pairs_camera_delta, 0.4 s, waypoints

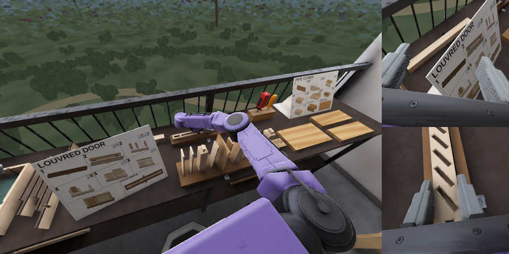R 111 10 835, 79 22 57, 28 70 -65, 34. L -538 85 336, 43 -22 88, 82 51 -27, 94. Base. Camera 1483, 0 -68 -73

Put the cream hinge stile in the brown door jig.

R: position x=+0 y=+1 z=+1 rotation rx=-0.2 ry=-0.1 rz=-0.3 grip=+18 | L: position x=+0 y=-1 z=+1 rotation rx=+0.1 ry=+0.1 rz=+0.1 | base forward=+0 left=+0 turn_left=-0.1
